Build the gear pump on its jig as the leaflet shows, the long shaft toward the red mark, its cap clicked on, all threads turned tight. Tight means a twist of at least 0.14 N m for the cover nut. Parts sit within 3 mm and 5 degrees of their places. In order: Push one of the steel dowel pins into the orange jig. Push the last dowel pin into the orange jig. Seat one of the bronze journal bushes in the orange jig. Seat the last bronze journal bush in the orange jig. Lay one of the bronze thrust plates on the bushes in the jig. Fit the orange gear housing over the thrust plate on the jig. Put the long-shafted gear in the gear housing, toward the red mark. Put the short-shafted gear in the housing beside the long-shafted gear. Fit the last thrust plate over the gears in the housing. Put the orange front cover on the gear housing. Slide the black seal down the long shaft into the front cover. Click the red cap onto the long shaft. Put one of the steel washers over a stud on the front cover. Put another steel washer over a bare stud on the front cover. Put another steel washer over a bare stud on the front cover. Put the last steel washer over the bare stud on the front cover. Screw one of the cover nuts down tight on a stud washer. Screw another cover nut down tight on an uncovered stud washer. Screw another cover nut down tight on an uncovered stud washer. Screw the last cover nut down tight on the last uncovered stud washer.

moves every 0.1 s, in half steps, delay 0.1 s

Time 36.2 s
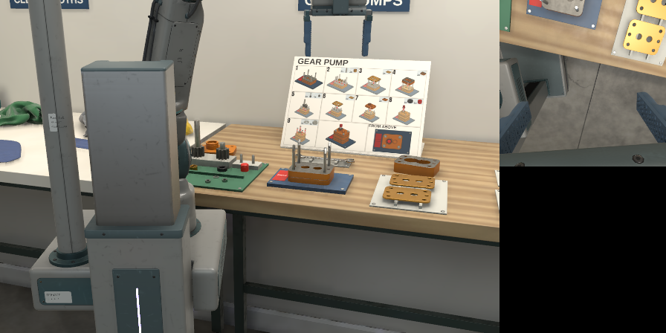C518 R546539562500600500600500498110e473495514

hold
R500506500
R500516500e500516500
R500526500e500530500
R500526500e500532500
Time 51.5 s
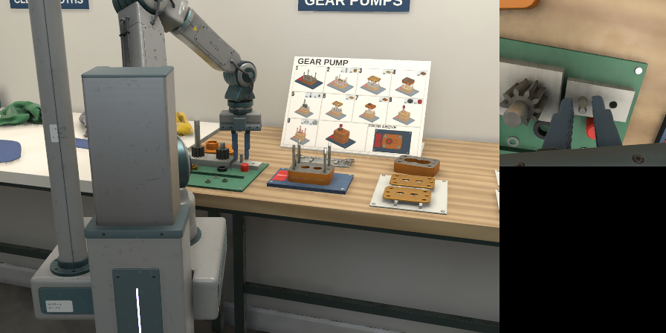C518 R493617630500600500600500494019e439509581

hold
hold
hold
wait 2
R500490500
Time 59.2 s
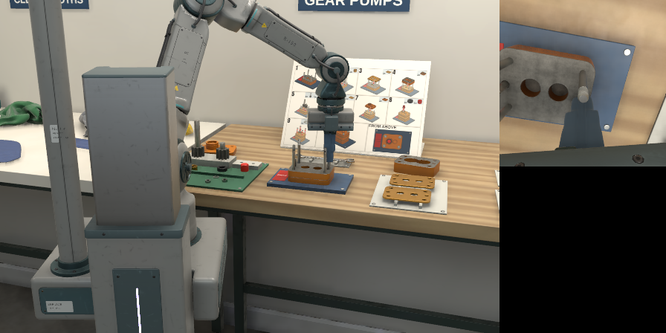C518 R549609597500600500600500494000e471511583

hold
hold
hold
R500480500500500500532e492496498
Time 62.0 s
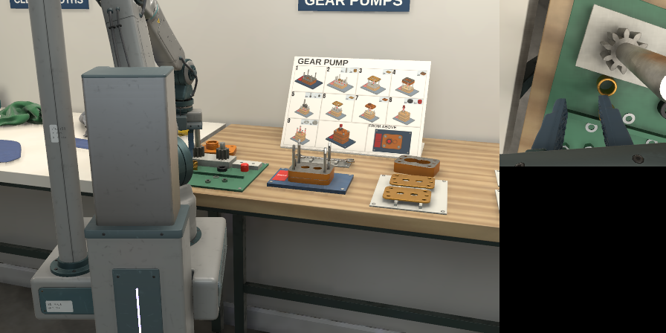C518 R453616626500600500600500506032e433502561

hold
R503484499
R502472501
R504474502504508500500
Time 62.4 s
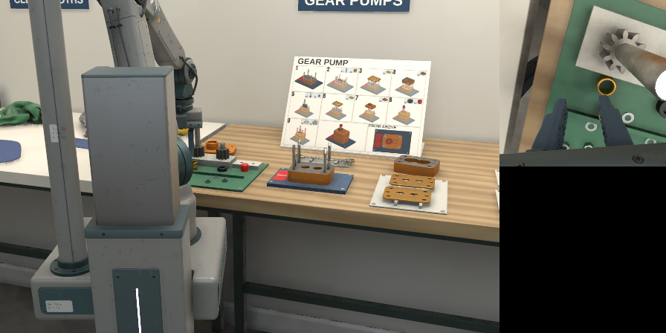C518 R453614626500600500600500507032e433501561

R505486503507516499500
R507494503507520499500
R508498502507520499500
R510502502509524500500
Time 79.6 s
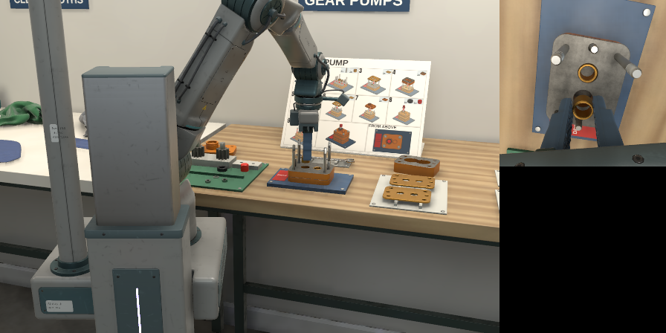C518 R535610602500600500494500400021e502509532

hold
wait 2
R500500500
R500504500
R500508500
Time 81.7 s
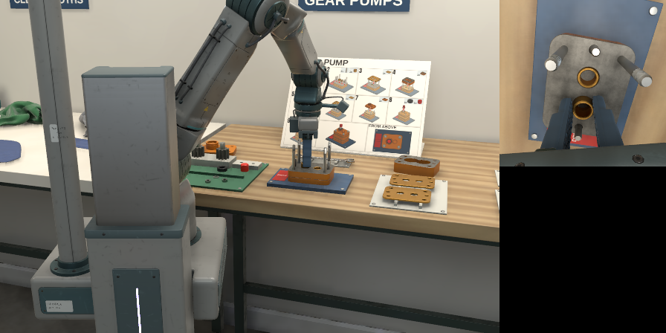C518 R535614602500600500494500400021e504510532

hold
hold
hold
R497496501
R496488500
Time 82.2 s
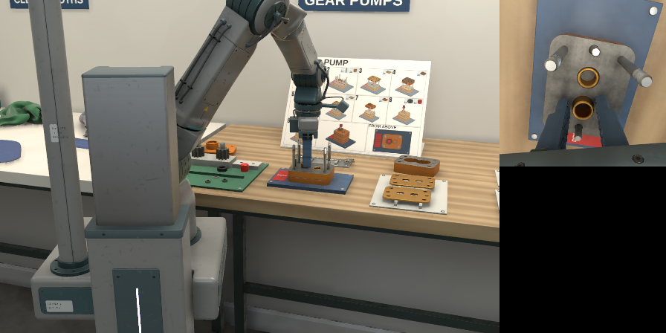C518 R535614602500600500494500400027e504510532

R494486499
hold
hold
R500500500500500500486
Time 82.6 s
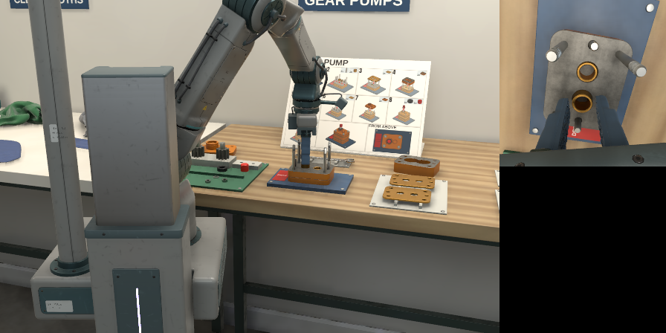C518 R534612602500600500494500400027e502509532

hold
hold
hold
hold
hold
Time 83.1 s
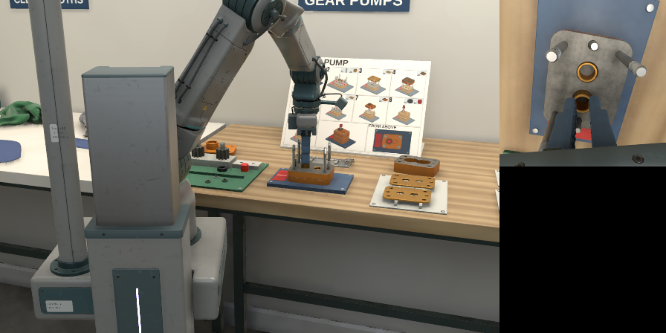C518 R534612602500600500494500400013e502509532

hold
R500504500
R500510500
R500514500
R500520500
R500526500
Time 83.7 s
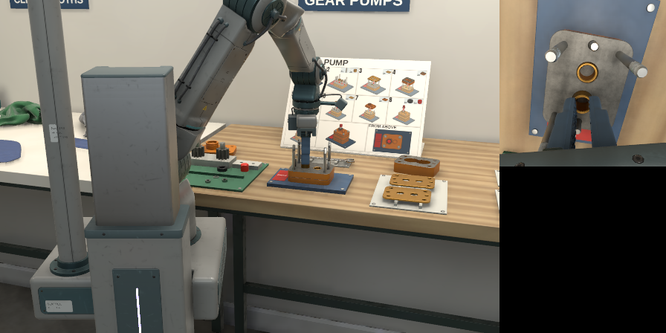C518 R534612602500600500494500400013e503509532

R500528500
R500528500
R500530500
R500526500
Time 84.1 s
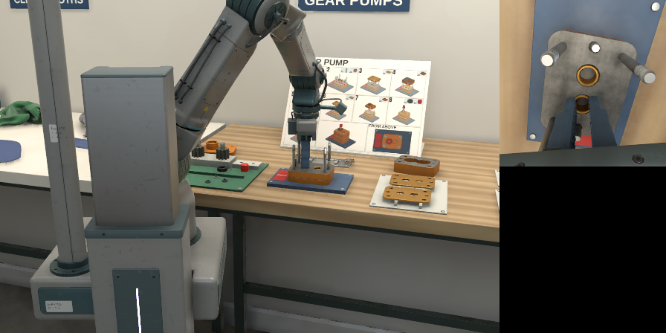C518 R534615602500600500494500400013e504510533

hold
hold
R500508500
R500490500
R500462500
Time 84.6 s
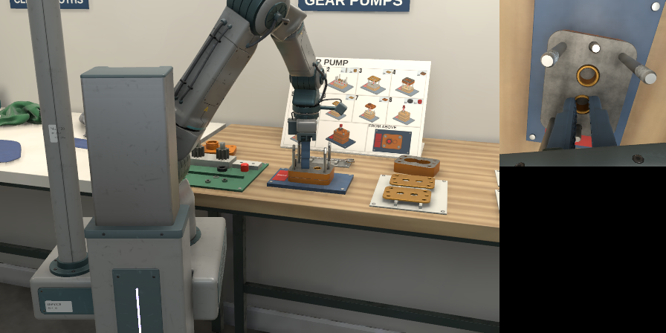C518 R534615602500600500494500400013e505511533

R500436500
R500428500
R500434500
R500450500
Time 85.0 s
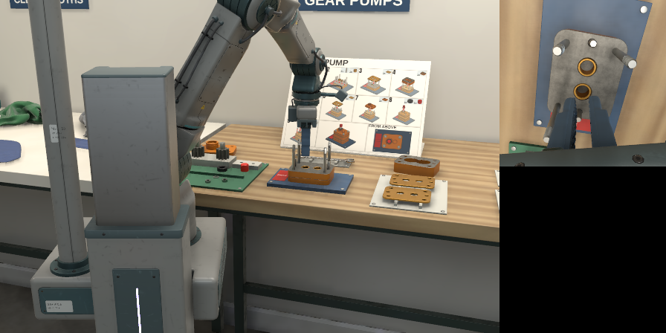C518 R534605602500600500494500400013e499507531

R500466500
R499484502
hold
hold
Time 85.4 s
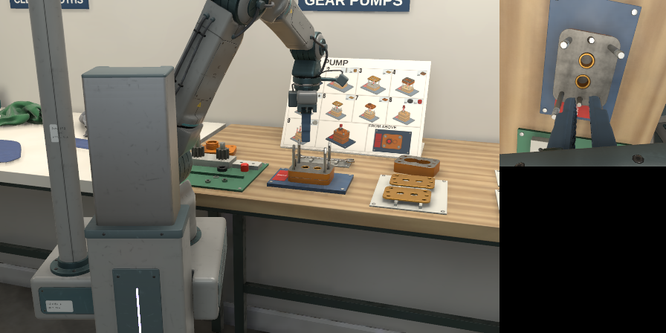C518 R534597602500600500494500400013e495505530

hold
R501484498500500500540
R504470497500500500540
R518470495500502500540
R536484495500504500540
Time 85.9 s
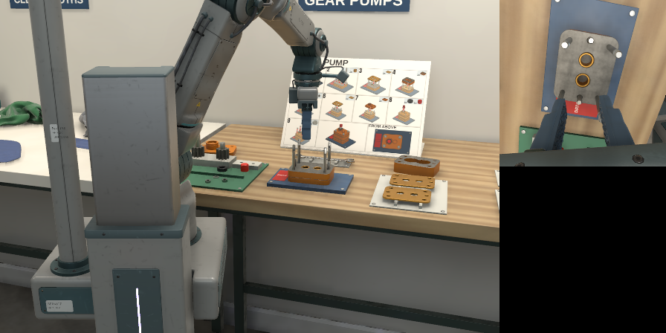C518 R535594602500600500494500400049e494505529

R562498489500508500534
R579506486500510500500
R597516481500510500500
R611524479500512500500
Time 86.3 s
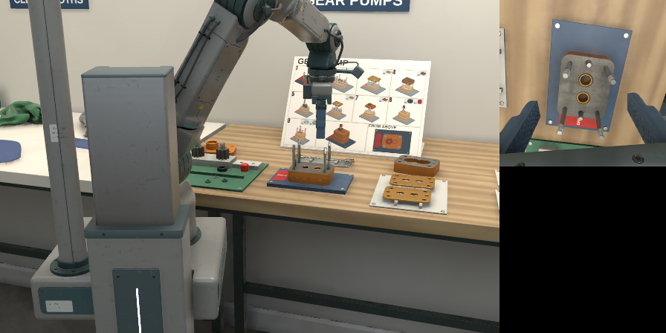C518 R545592600500600500489500401091e500508529

R619530476500514500500
R621534477498514499500e570554511
R621538477499514497500e568560516
R618542478501514498500e567564518
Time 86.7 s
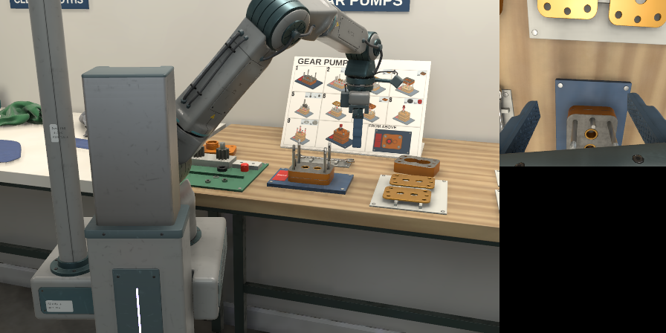C518 R569598596499600500480500402091e515519530

R612548477501512498500e571576509
R602550479500510500500e567582507
R582550485501510498500e556574508
R562546489501508498500e539556512
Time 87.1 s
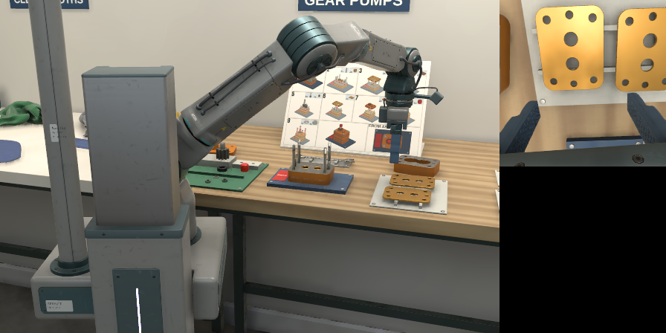C518 R592607592499600500472500404091e529534532

R536538493499504497500e525538507
R520532496e518526500
R506518501
hold
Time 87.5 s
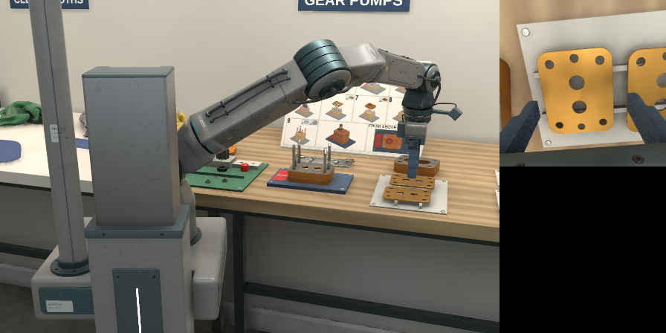C518 R601616591500600500468499405091e535543534

hold
hold
hold
R501510503
R501520507
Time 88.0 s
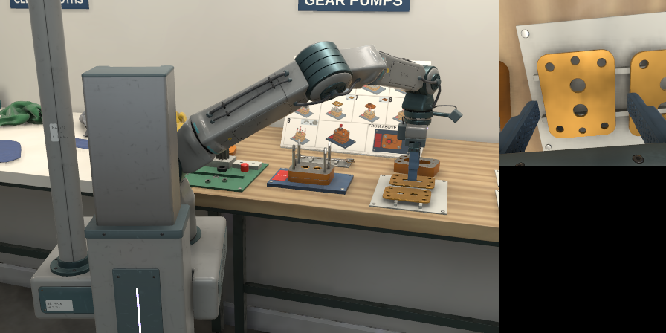C518 R601616591500600500468500405091e536543533

R501524507
R500520504
R500514500
R500512500
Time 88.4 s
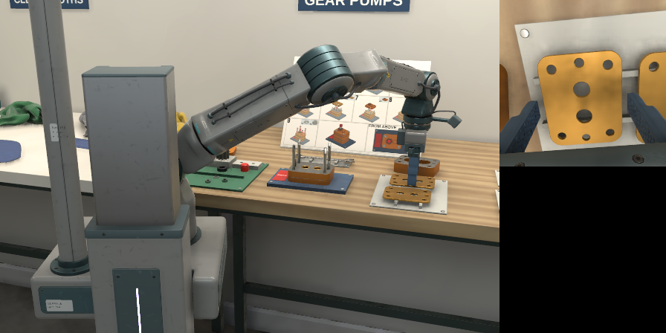C518 R601620592500600500468500405091e537545534

R500508500
hold
hold
hold
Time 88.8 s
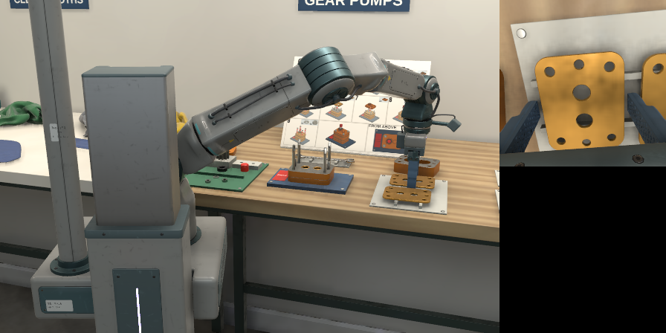C518 R601622592500600500468500405091e537546534

R500498500500500500460
R500498500500500500460
R500500500500500500490
R500500500500500500490
R498488499500500500490
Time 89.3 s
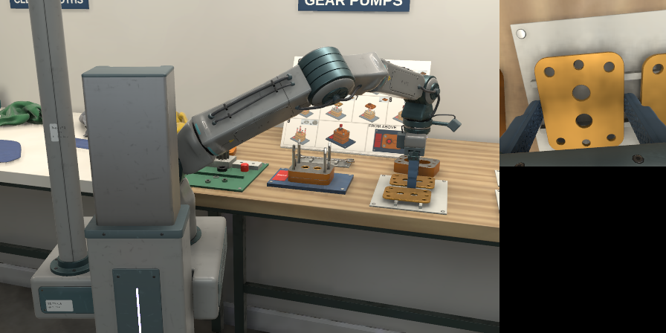C518 R601622592500600500468500405084e537546534

R497470501
R490444502
R479422503
R455412507
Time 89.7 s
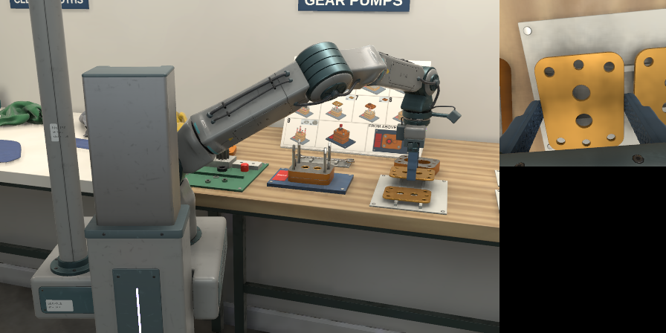C518 R600615592500600500468500405084e536544534

R429410511
R405420515
R386434517
R373454520
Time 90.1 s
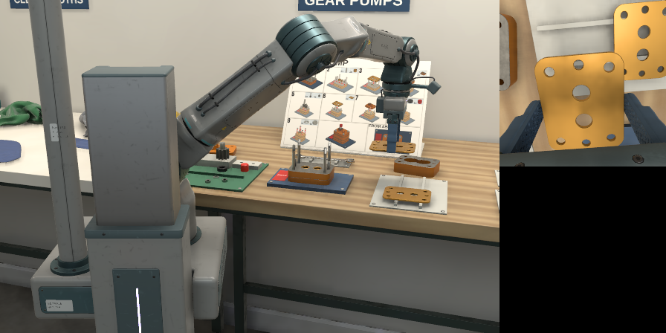C518 R585599594501600500468500405084e527530531

R368468522
R368482522
R369494520e424442497
R381506519e430452503
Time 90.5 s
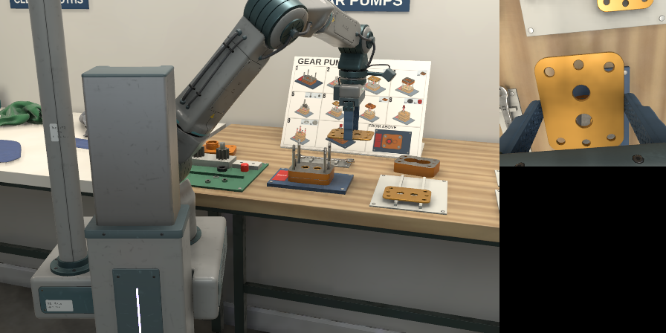C518 R559593598501600500468500405084e512516527

R399512517
R428516513
R453518507
R474516503
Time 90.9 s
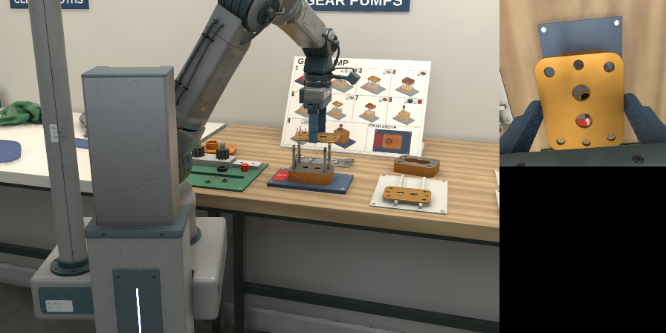C518 R540596600500600499468500405084e500508528

hold
hold
hold
R500500500
R500504500
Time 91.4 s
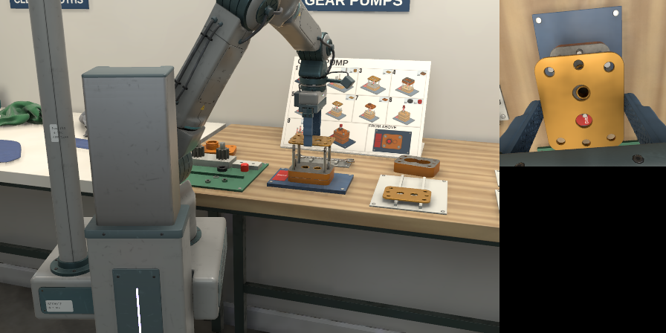C518 R538597601500600500468500405084e500508528

R502508501
R502508501
R500508500
R498508499
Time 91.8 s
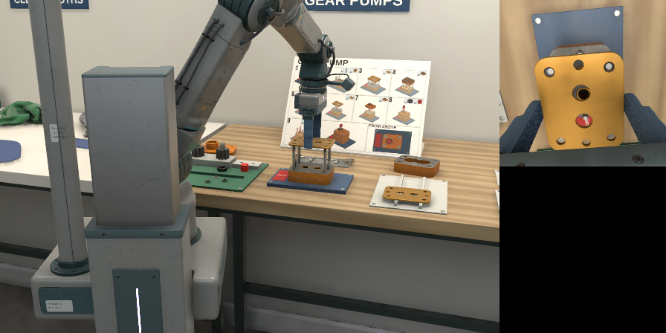C518 R538599601500600500468500405084e501508528

R500508500
R500508500
R500506500
hold
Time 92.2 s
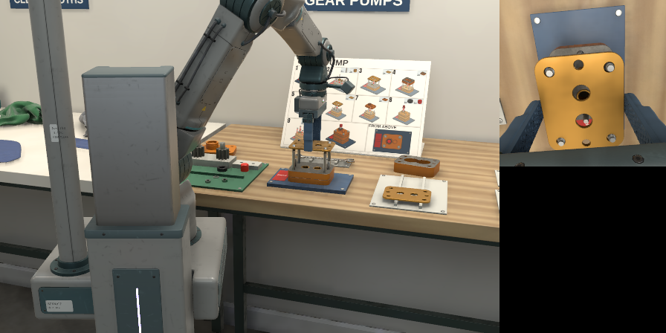C518 R538601601500600500468500405084e501509528

hold
hold
R500500500
R498504499
R499508497
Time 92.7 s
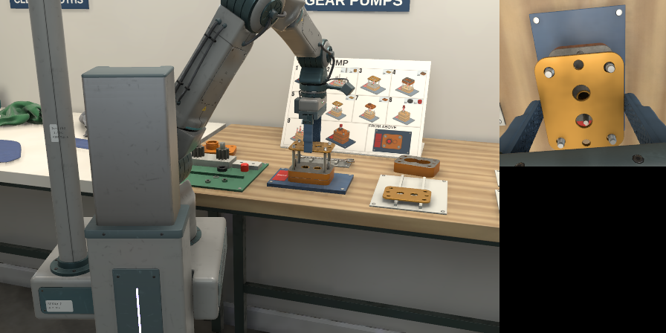C518 R538602601500600500468500405084e502509528

R500510500
R500510500
R500510500
R498510499
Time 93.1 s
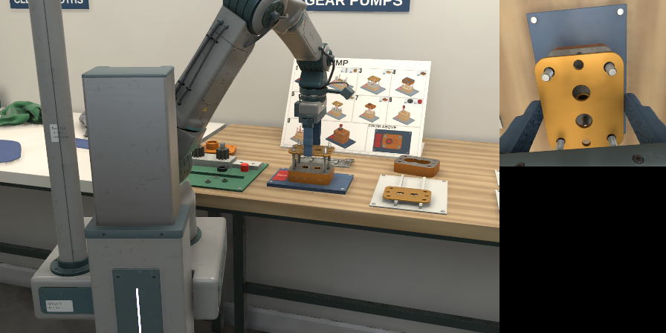C518 R538604601500600500468500405084e503509528

R500510500
R500510500
R500508500
R500510500
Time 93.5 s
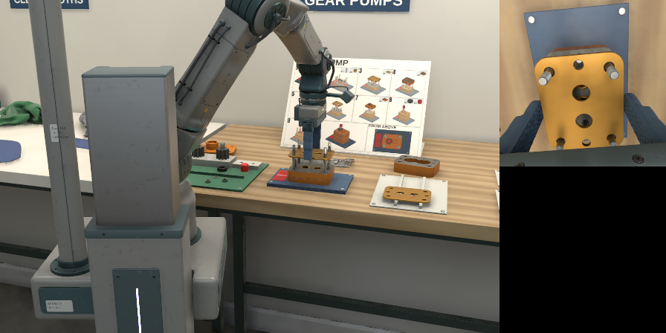C518 R538607601500600500468500405084e504510529

R500510500
R500510500
R500508500
R500510500
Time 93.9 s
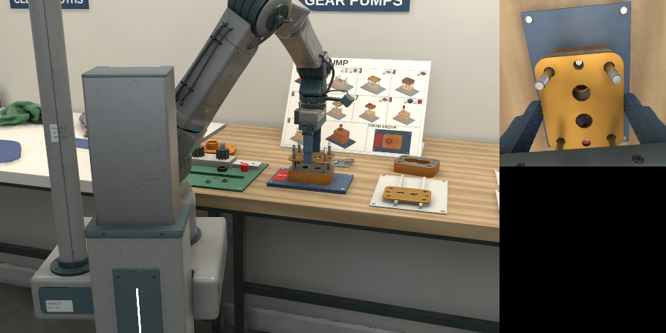C518 R538609601500600500468500405084e505511529

R500510500
R498510499
R498508499
R500510500
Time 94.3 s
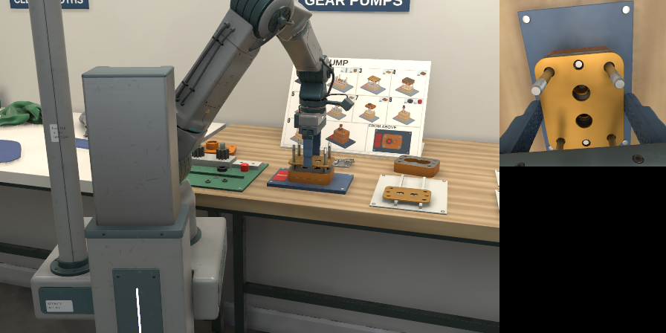C518 R538611601500600500468500405084e506512529

R500510500
R500510500
R498508499
R498510499
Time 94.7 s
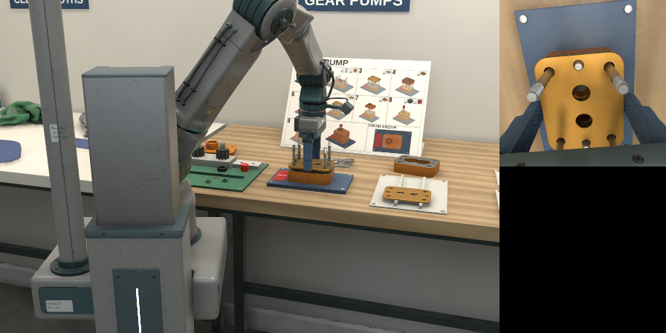C518 R538614601500600500468500405084e507512530

R500510500
R500508500
hold
hold
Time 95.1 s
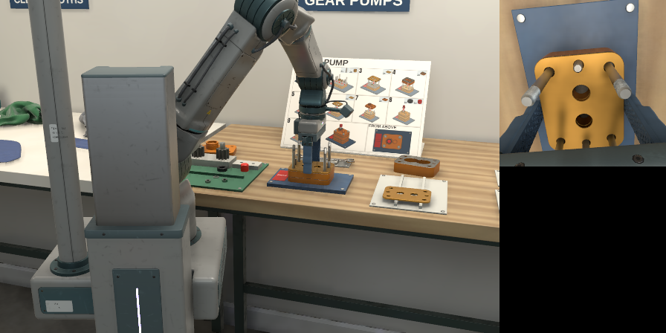C518 R538615601500600500468500405084e508513530

R500498500500500500500
hold
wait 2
R500500500500500500516
hold
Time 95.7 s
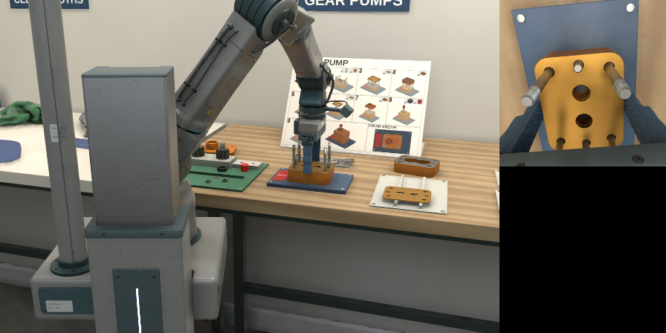C518 R538615601500600500468500405084e508513530

hold
hold
R500494500
R499482502
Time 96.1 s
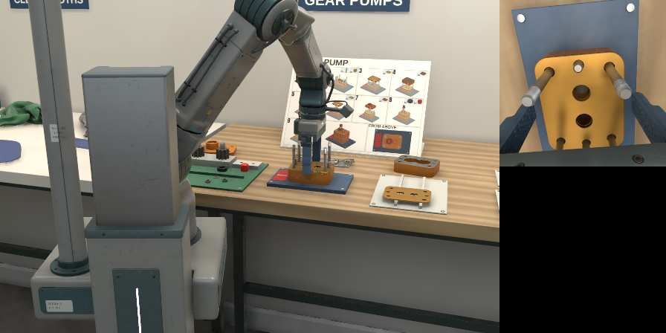C518 R538615601500600500468500405100e508513530

R502472510500502500500
R508476526498502499500
R516482547499502497500
R528488568497502496500
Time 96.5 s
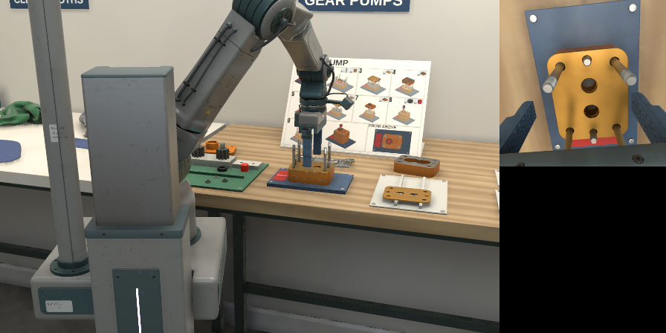C518 R539610604501600500467500405100e507512531

R541488581498506495500
R561490591497506492500
R581492582497508492500
R597494561495508491500
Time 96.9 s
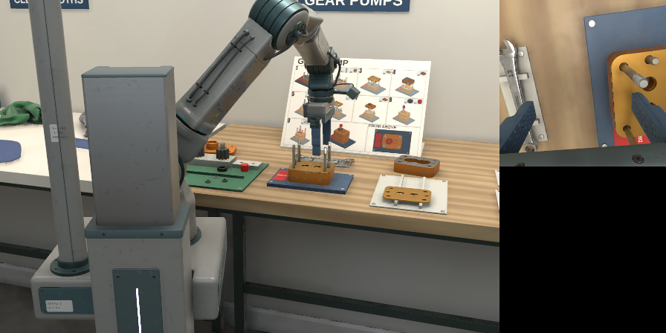C518 R549608621505600498464500407100e514518542

R613496533496510489500
R625498508497510488500e544558529
R633500485497510488500e548562516
R635504471496510489500e547564513
